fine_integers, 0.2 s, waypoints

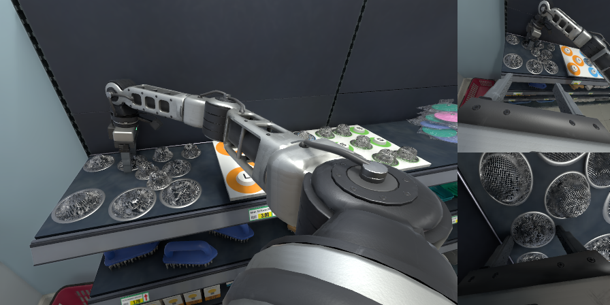R 605 -323 1034, 12 13 -98, -73 68 0, 87. L 373 -5 1247, 38 -73 -57, -84 -53 12, 83. Base. Head -58 33. Camera 87 -75 1374, 45 -71 -54, -85 -53 0
60532,-32266,103358,-11901,27304,1037,8652,37317,-486,124685,21214,-10904,10190,8322,0,0,0,-10111,5756

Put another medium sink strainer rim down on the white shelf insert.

60450,-32316,104458,-11921,27327,1007,7978,37387,-491,124672,21218,-10904,10182,8322,-4,-2,-4,-10109,5756
